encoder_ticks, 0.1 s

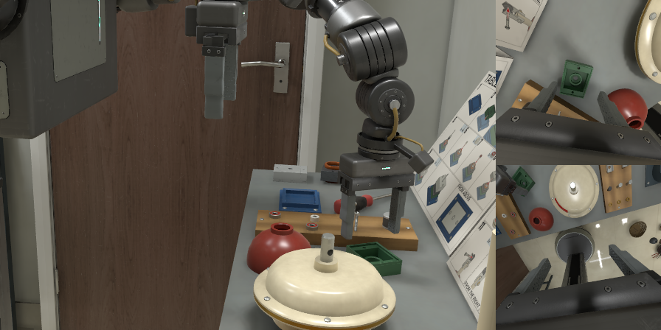R joints 123 22 -93 135 -74 28 -154, 363 -135 294, 0 0 -100, 0 -100 0, 110. L joints 98 -4 -126 70 -58 20 104, 582 41 67, 0 0 -100, -89 -45 0, 76. Torso joints 753. Base. Camera 475 -918 444, -9 95 -29, 99 11 4
3445,2303,986,3583,1205,2364,291,110,3168,2003,611,2846,1393,2277,3233,76,753,0,0,2048

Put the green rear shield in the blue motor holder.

3446,2304,986,3584,1205,2365,291,110,3160,1996,607,2836,1398,2273,3233,76,752,0,0,2048
